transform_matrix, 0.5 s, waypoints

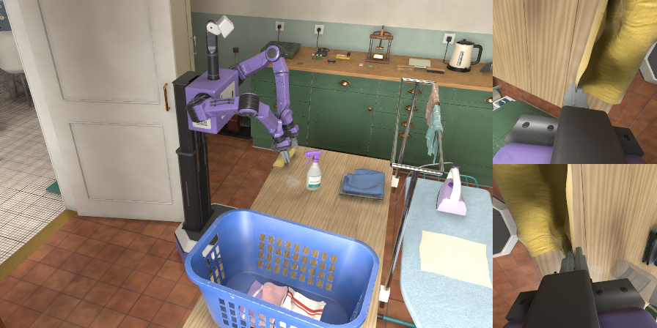R 480 -21 856, 36 3 -93, 93 7 36, 6. L 486 133 858, 37 1 -93, -93 0 -37, 2. Base. Camera 936 -1914 2032, -29 80 -53, 94 34 -1
right matrix: -0.077 0.930 0.360 0.480 0.997 0.072 0.027 -0.021 -0.001 0.361 -0.932 0.856; gripper: 0.006
left matrix: 0.005 -0.930 0.367 0.486 -1.000 -0.001 0.011 0.133 -0.010 -0.367 -0.930 0.858; gripper: 0.002
base: 0.000 0.000 0.000

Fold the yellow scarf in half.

right matrix: -0.043 0.779 0.626 0.453 0.999 0.035 0.024 -0.021 -0.003 0.626 -0.780 0.857; gripper: 0.004
left matrix: 0.006 -0.780 0.626 0.458 -1.000 -0.001 0.008 0.133 -0.006 -0.626 -0.780 0.859; gripper: 0.000
